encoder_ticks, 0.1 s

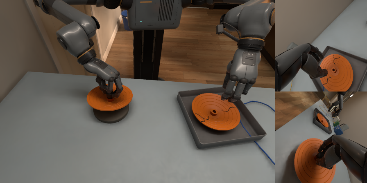R joints 53 91 -52 119 107 -45 -34, 557 -235 78, 20 -2 -98, 38 92 5, 24, tips 16 26 123, 25 65 124, 6 68 124, -14 43 57. L joints 77 71 -68 109 74 -59 40, 641 151 137, 1 0 -100, -93 37 -1, 40, tips 17 -18 124, 26 -75 124, 6 -75 124, -13 -41 67. Torso joints 516. Base. Camera 976 -170 517, -68 6 -73, 9 100 0
2653,3080,1459,3402,3262,1533,1663,24,16,26,123,25,65,124,6,68,124,-14,43,57,2927,2852,1272,3289,2884,1377,2498,40,17,-18,124,26,-75,124,6,-75,124,-13,-41,67,516,0,0,2048

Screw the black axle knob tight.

2654,3077,1458,3401,3260,1531,1664,27,16,25,122,25,68,124,6,71,124,-13,43,57,2927,2851,1272,3288,2884,1377,2498,40,17,-19,124,26,-75,124,6,-75,124,-13,-41,66,516,0,0,2048
